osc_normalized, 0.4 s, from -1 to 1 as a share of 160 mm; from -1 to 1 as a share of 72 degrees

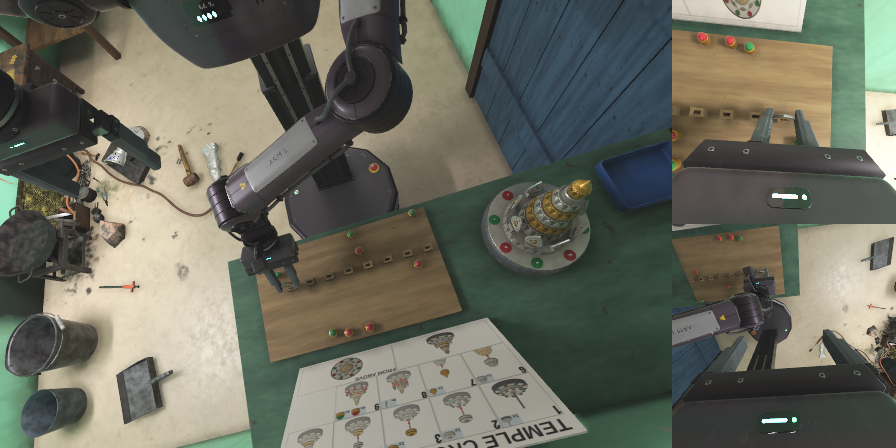R 363 -202 456, 0 0 -100, 0 -100 0, 110. L 475 -119 56, 55 0 -84, 1 -100 0, 30. Base. Camera 640 101 778, -35 -10 -93, 23 95 -19

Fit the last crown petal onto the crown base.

[-0.001, -0.002, 0.000, 0.000, 0.000, 0.000, -1.00, -0.046, 0.274, 0.281, -0.001, 0.000, -0.038, 1.00, 0.000, 0.000, 0.000]
